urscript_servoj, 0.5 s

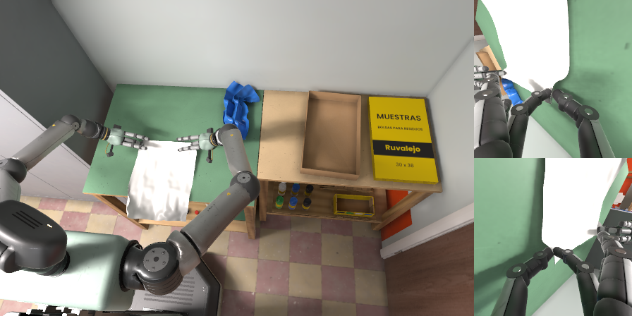R joints 73 39 -95 64 -44 33 18, 651 -160 849, 9 71 -70, -26 70 67, 0, tips 0 -7 146, 23 77 145, 0 7 149, -23 88 140. L joints 66 35 -81 63 -52 23 14, 648 113 844, 9 -70 -71, 25 70 -67, 0, tips 0 8 146, 23 -89 140, 0 -9 149, -23 -78 145. Torso joints 753. Base. Camera 2 -504 2150, 42 10 -90, 10 -99 -6
servoj([1.2768, 0.6837, -1.6582, 1.1095, -0.7630, 0.5784, 0.3184]) # right
rq_move(255) # right
set_thumb([0.000, -0.007, 0.146]) # right
set_index([0.023, 0.077, 0.145]) # right
set_middle([0.000, 0.007, 0.149]) # right
set_ring([-0.023, 0.088, 0.140]) # right
servoj([1.1543, 0.6125, -1.4142, 1.1063, -0.9066, 0.4089, 0.2467]) # left
rq_move(255) # left
set_thumb([0.000, 0.008, 0.146]) # left
set_index([0.023, -0.089, 0.140]) # left
set_middle([0.000, -0.009, 0.149]) # left
set_ring([-0.023, -0.078, 0.145]) # left
set_torso([0.753])
set_base([0.000, 0.000, 0.0000])

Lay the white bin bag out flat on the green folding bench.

servoj([1.2796, 0.5706, -1.6800, 0.8937, -0.6852, 0.6288, 0.2244]) # right
set_thumb([0.000, 0.005, 0.139]) # right
set_index([0.023, 0.078, 0.145]) # right
set_middle([0.000, -0.015, 0.138]) # right
servoj([1.1887, 0.5061, -1.4536, 0.8886, -0.8297, 0.4647, 0.1255]) # left
set_thumb([0.000, -0.007, 0.139]) # left
set_index([0.023, -0.090, 0.140]) # left
set_middle([0.000, 0.015, 0.137]) # left
set_base([0.000, 0.000, -0.0002])
